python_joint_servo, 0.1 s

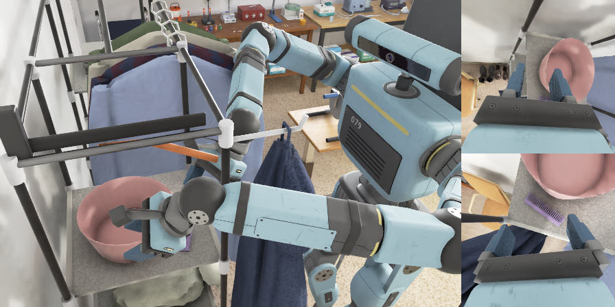R joints 118 -5 -108 69 -86 58 53, 689 172 100, 56 25 -79, 41 -91 1, 94. L joints 115 36 -109 64 -70 49 23, 851 306 151, 65 -32 -69, -15 -95 29, 46. Torso joints 563. Camera 837 788 709, -25 -75 -62, -95 30 2
right.servo_j([2.057, -0.084, -1.881, 1.199, -1.505, 1.005, 0.922])
right.gripper.move(0.094)
left.servo_j([2.007, 0.622, -1.904, 1.109, -1.219, 0.861, 0.399])
left.gripper.move(0.046)
torso.move(0.563)

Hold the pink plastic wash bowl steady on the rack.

right.servo_j([2.058, -0.084, -1.881, 1.200, -1.505, 1.006, 0.924])
left.servo_j([1.962, 0.566, -1.884, 1.051, -1.209, 0.845, 0.354])
